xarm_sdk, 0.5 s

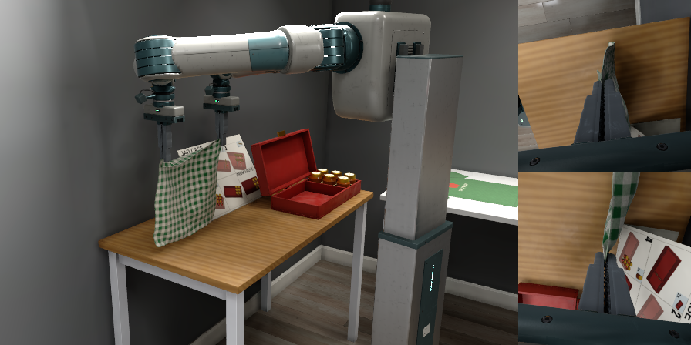R 596 135 324, 0 -1 -100, 98 19 0, 3. L 539 424 323, 0 0 -100, 98 19 0, 2. Base. Camera -736 1334 700, 66 -70 -26, -72 -69 1
right.set_servo_cartesian([595.9, 135.0, 324.0, 179.8, 0.4, 100.9])
right.set_gripper_position(21)
left.set_servo_cartesian([539.1, 424.3, 323.1, -179.8, -0.1, 100.9])
left.set_gripper_position(16)
base.move(0.0, 0.0, 0.0)

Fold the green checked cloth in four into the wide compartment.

right.set_servo_cartesian([503.1, 116.3, 228.3, 179.7, 0.3, 101.0])
right.set_gripper_position(32)
left.set_servo_cartesian([445.2, 406.6, 227.4, -180.0, -0.1, 100.9])
left.set_gripper_position(0)
base.move(-0.1, -0.1, 0.0)
